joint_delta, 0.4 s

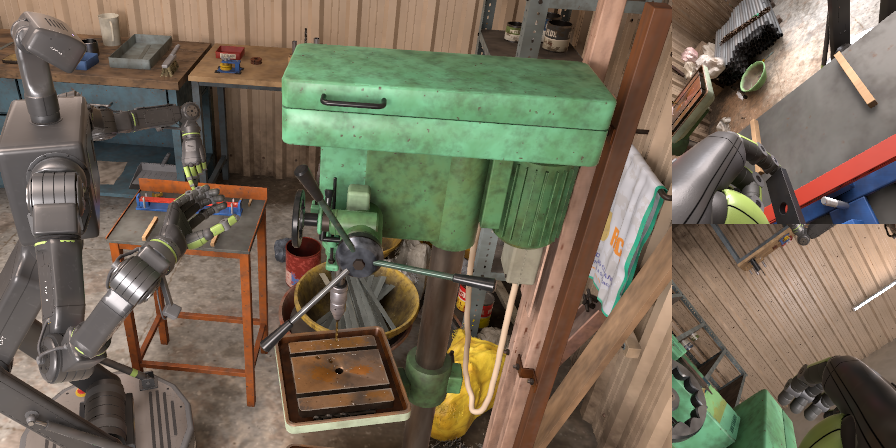R joints -5 42 61 117 -52 76 39, 353 -404 1238, 94 19 27, -16 98 -12, 60, tips 15 9 124, 21 84 125, 4 84 125, -12 85 122, -27 87 109. L joints 13 59 -5 68 92 -97 -119, 364 495 823, 14 2 -99, 20 98 5, 50, tips 14 -3 125, 15 -90 125, 7 -45 63, -10 -43 56, -22 -41 51. Torso joints 447. Base. Camera 230 -1418 1864, 27 80 -54, 95 -29 4

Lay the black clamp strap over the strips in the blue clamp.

R500500500500500500500501t500500500i500500500m500499500r500499500l500500500 L486504506467526460388485t501481500i501519499m500500500r500501500l501501501 B500500500
